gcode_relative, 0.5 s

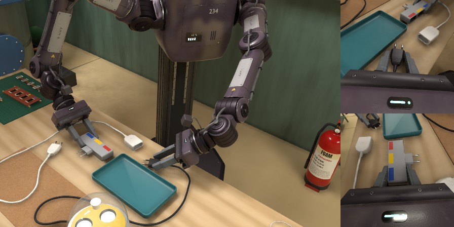R 407 -470 15, 72 41 -56, 49 -87 0, 41. L 554 -289 17, -24 -80 -55, -95 32 -5, 34. Camera 1228 -500 671, -78 28 -57, 30 95 5

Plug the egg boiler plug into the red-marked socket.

T1 G91 G1 X30.1 Y19.9 Z42.3 A0.0 B-0.1 C-1.5 S31.2
T2 G91 G1 X6.3 Y11.4 Z39.2 A-0.3 B-0.1 C6.8 S24.5
